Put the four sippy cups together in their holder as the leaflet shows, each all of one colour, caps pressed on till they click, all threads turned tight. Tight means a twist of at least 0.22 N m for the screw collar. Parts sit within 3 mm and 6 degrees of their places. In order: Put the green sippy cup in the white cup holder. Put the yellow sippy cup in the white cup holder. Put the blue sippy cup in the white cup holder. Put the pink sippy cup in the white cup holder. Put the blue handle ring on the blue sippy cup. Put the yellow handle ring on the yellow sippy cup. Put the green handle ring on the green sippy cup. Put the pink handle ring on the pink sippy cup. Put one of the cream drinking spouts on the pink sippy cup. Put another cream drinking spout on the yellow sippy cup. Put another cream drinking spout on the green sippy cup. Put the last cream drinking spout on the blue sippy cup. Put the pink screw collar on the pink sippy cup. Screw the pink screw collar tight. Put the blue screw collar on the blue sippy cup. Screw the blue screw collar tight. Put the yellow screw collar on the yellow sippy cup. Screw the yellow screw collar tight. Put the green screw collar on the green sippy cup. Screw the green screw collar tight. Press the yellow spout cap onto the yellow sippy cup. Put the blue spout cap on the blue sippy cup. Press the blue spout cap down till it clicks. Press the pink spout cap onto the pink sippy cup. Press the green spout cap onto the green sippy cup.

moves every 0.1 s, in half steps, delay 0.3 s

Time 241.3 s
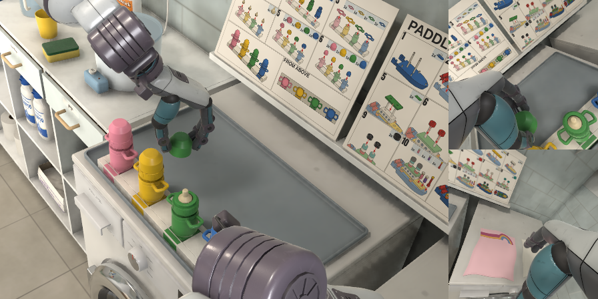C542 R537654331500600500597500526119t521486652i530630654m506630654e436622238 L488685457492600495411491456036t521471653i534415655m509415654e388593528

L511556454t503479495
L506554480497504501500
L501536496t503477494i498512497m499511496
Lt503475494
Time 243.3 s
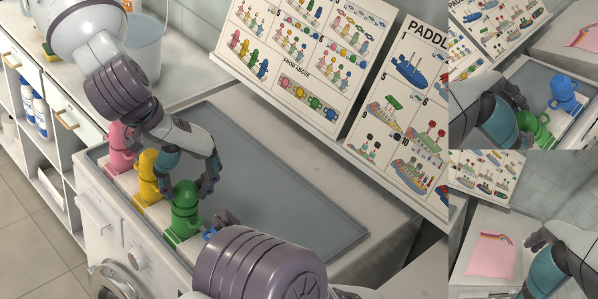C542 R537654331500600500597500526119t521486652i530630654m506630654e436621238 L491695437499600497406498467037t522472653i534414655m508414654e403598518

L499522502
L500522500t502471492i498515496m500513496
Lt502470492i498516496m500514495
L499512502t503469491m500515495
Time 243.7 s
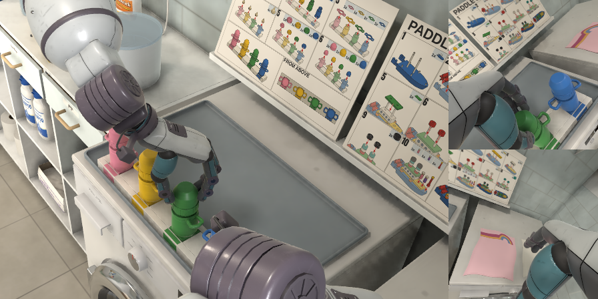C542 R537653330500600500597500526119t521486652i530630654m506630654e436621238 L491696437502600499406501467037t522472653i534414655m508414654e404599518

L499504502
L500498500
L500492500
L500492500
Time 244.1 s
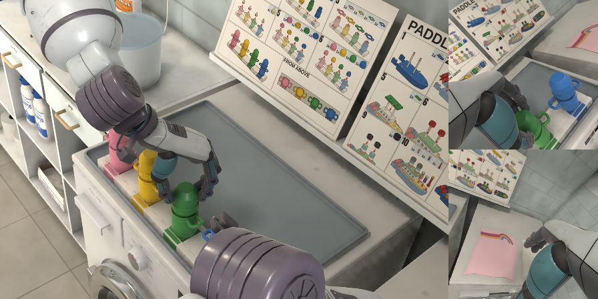C542 R537654330500600500597500526119t521486652i530630654m506630654e436622238 L491696437501600499406501467037t522472653i534414655m509414654e404599518

L500492500t502471492i498515496
hold
Lt502472492i498514496m500513495
Lt502473493
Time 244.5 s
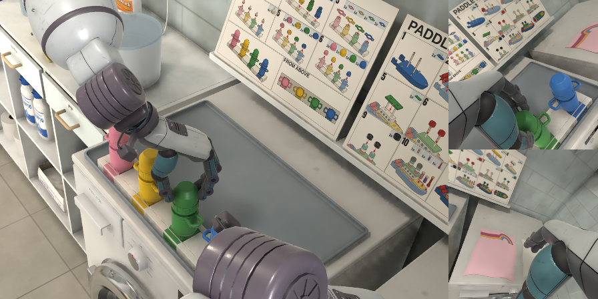C542 R537654331500600500597500526119t521486652i530630654m506630654e436621238 L491695437501600499406500467037t522472653i534414655m509414654e403598518

L500502500t501484497i499508498m500508498
L499506502t500497500i500501500m500502500
L500508500t500501500i500499500m499500500
L500506500m500499500
Li500499500
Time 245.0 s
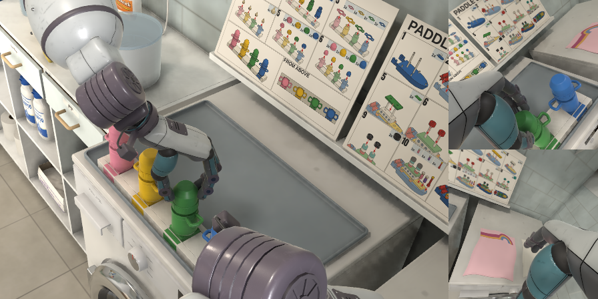C542 R537654331500600500597500526119t521486652i530630654m506630654e436621238 L491695437501600499406500467038t521472653i534414655m509414654e403598518

Lt500500499i500499500m500499500
Lt500503500i500496500m500496500
L500500500t500507500i499491500m500491500
Lt500509500i499489499m500489499
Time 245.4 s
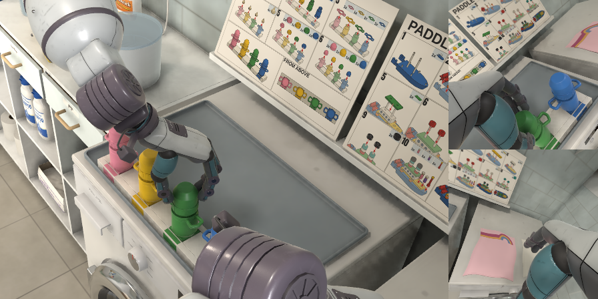C542 R537654331500600500597500526119t521486652i530630654m506630654e436621238 L491696437501600499406500467042t521475653i534412655m509412655e404599518

L500498500t500510500i500489500m500489500
L500488500
L500466500i500496500
L493442496e491464499
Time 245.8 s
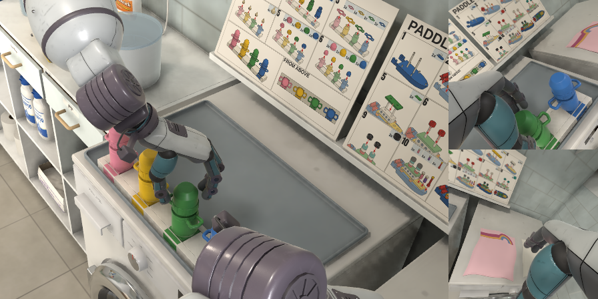C542 R537654331500600500597500526119t521486652i530630654m506630654e436621238 L491696437501600499406500467059t521482653i534402654m509402654e404599518

L478424483e486448500
L459418468502500501500
L448414456
L444428454503500502500
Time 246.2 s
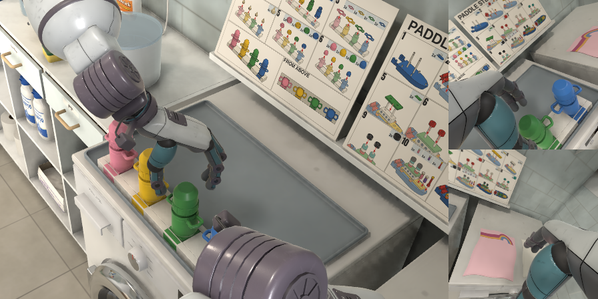C542 R537654331500600500597500526119t521486652i530630654m506630654e436622238 L490688437501600499406501467069t521487653i534397654m509397655e402595518

L454444460
L470462473
L484482487
hold
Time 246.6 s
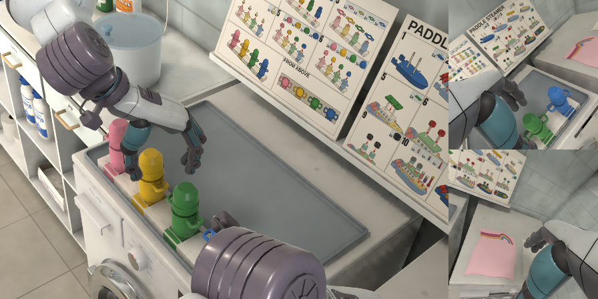C542 R537654330500600500597500526119t521486652i530630654m506630654e436622238 L480672429501600500406501467070t521487653i534397654m509397655e400585518

hold
hold
hold
hold
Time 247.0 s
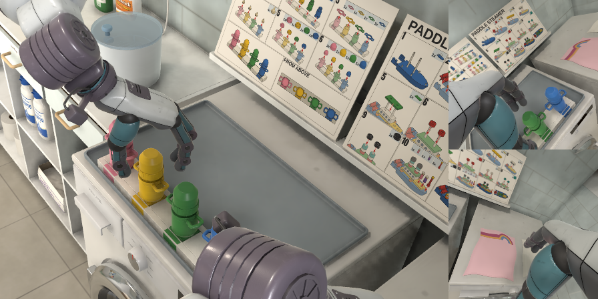C542 R537654331500600500597500526119t521486652i530630654m506630654e436622238 L477669426500600500406501467070t521487653i534397654m509397655e400582516

hold
hold
hold
hold
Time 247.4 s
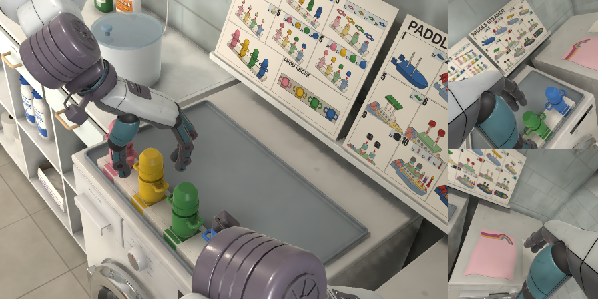C542 R537654331500600500597500526119t521486652i530630654m506630654e436622238 L477668426500600500406500467070t521487653i534397654m509397655e400582516

hold
hold
hold
hold
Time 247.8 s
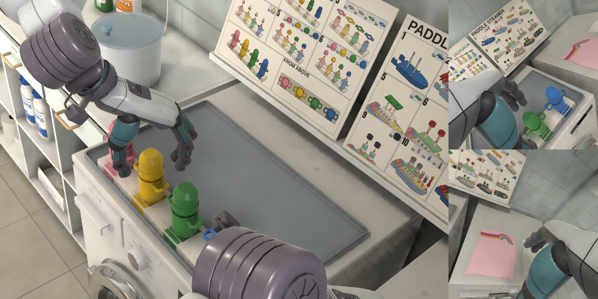C542 R537654331500600500597500526119t521486652i530630654m506630654e436622238 L477669426500600500406500467070t521487653i534397654m509397655e400582516

done
